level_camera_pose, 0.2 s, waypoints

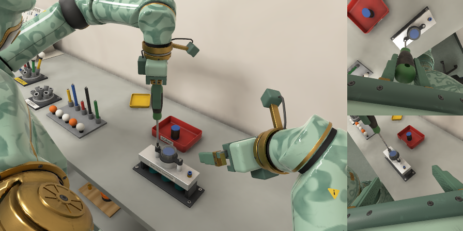R 133 345 379, -28 66 70, 93 0 38, 110. L -27 336 554, 0 100 0, 1 0 -100, 32. Base. Camera 614, 3 57 82, 100 -5 0
R533586345472566570593500538110 L493584388500600500501500400032 B500500500

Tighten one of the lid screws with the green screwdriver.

L493585388500600500453500412022
